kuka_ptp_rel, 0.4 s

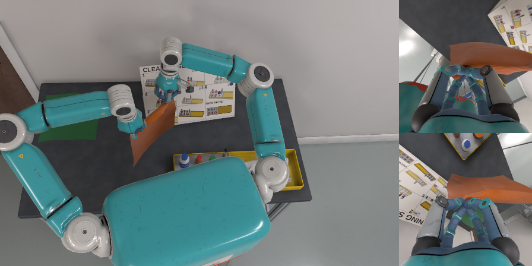R joints 92 36 -59 86 103 -101 -9, 447 -71 1175, -8 11 -99, 16 98 9, 4, tips 0 -11 120, 5 0 118, 0 6 119, -6 0 118. L joints 106 48 -73 117 -71 82 82, 347 69 1176, 8 -11 -99, 98 -15 10, 0, tips 0 5 119, 7 0 120, 0 -7 121, -5 0 119. Torso joints 521. Base. Camera -218 117 2167, 43 -22 -87, -33 -94 8

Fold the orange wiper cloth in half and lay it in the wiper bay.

R: PTP_REL {A1 0.04, A2 0.00, A3 0.01, A4 0.14, A5 0.02, A6 0.00, A7 0.16}
R: GRIP(0.0)
L: PTP_REL {A1 0.09, A2 -0.06, A3 0.04, A4 0.13, A5 0.02, A6 -0.04, A7 0.22}
SET_base({forward 12.2, left 11.0, turn_left -15.28})
